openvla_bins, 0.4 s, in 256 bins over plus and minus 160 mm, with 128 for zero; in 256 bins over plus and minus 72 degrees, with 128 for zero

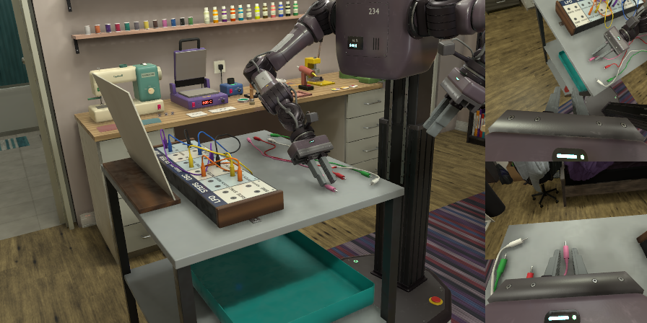R 221 47 1216, 40 83 -39, -87 22 -44, 22. L 397 -72 974, -48 76 44, 11 -45 89, 22. Base. Camera 491, -6 -94 -33

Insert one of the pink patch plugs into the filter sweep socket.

130 136 127 128 127 128 50 128 128 128 128 128 128 50 128 128 128
